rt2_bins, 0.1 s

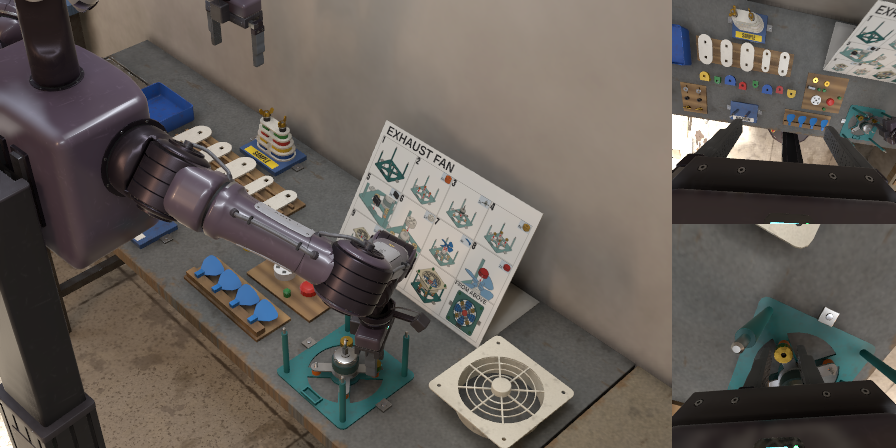R 373 -373 40, 0 0 -100, -91 -41 0, 34. L 511 114 467, 0 0 -100, 0 -100 0, 110. Base. Camera -576 -1173 1452, 55 52 -65, 68 -73 -1

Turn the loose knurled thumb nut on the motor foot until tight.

0 128 128 128 128 128 128 176 128 128 128 128 128 128 0 128 128 128
